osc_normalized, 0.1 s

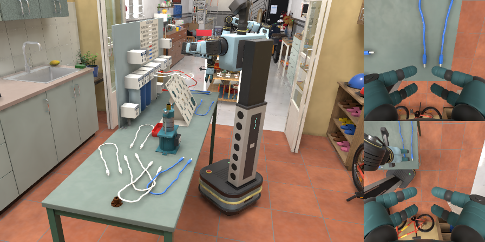R 421 -222 385, 4 3 -100, 65 -76 0, 22, tips 19 -19 109, 19 19 109, -19 19 109, -19 -19 109. L 399 -50 101, 4 4 -100, 65 -76 0, 22, tips 19 19 109, 19 -19 109, -19 -20 109, -19 19 109. Base. Camera -1257 1494 722, 73 -56 -40, -60 -80 3

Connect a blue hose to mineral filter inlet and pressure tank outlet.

[0.000, 0.000, 0.000, 0.000, 0.000, 0.000, 0.61, 0.000, 0.000, 0.000, 0.000, 0.000, 0.000, 0.000, 0.000, 0.000, 0.000, 0.000, 0.000, -0.002, -0.001, -0.003, 0.004, 0.004, 0.000, 0.60, 0.000, 0.000, 0.000, 0.000, 0.000, 0.000, 0.000, 0.000, 0.000, 0.000, 0.000, 0.000, 0.000, 0.000, 0.000]
